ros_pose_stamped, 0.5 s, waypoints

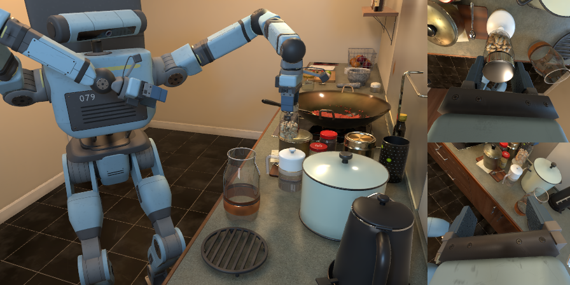R 407 124 344, 8 90 -42, 90 11 41, 94. L 559 523 304, 0 0 -100, 64 -76 0, 52. Camera 1445 -132 640, -84 36 -40, 41 91 -3
right_pose: {position: {x: 0.4068, y: 0.1239, z: 0.3442}, orientation: {x: -0.473, y: -0.698, z: -0.471, w: 0.260}}
right_gripper: {position: 0.0940}
left_pose: {position: {x: 0.5590, y: 0.5233, z: 0.3045}, orientation: {x: -0.939, y: -0.343, z: -0.001, w: 0.001}}
left_gripper: {position: 0.0519}

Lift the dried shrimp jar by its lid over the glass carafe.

right_pose: {position: {x: 0.4046, y: 0.1350, z: 0.2949}, orientation: {x: -0.556, y: -0.533, z: -0.560, w: 0.305}}
left_pose: {position: {x: 0.5241, y: 0.3977, z: 0.3132}, orientation: {x: -0.999, y: -0.045, z: -0.001, w: 0.001}}
left_gripper: {position: 0.0420}
